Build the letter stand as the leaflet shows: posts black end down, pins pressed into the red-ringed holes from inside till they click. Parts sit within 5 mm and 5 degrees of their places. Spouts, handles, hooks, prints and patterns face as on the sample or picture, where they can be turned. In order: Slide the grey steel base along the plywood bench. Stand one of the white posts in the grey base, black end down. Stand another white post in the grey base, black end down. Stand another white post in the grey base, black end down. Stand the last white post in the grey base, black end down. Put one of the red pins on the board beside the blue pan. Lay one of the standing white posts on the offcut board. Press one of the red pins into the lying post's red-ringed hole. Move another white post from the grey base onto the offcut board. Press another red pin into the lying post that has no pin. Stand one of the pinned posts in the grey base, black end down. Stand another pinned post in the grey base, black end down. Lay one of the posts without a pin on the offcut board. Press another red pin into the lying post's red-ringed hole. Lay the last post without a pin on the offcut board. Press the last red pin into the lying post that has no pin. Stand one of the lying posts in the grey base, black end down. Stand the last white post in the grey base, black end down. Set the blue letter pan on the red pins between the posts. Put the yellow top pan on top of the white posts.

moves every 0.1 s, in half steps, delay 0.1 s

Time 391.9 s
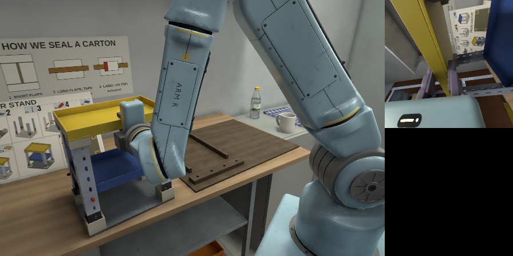C523 R458554384440500580501600500023e517478347

R500512500
hold
hold
R500504500
R500502500500500500500
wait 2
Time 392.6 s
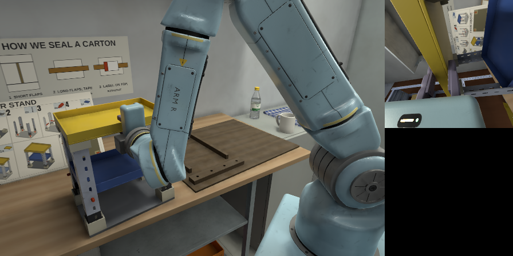C523 R458555384440500580501600500023e515479347

R500500500
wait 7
R500500500500500500515
hold
hold
hold
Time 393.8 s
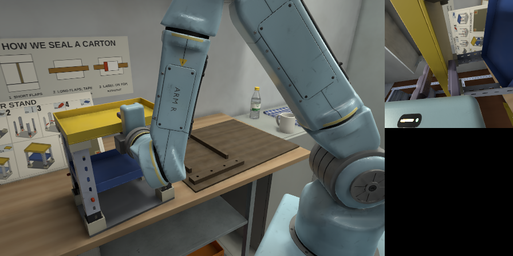C523 R458556384440500580501600500037e515479347

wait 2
R500502500
R502506498
R510508486
R520506473
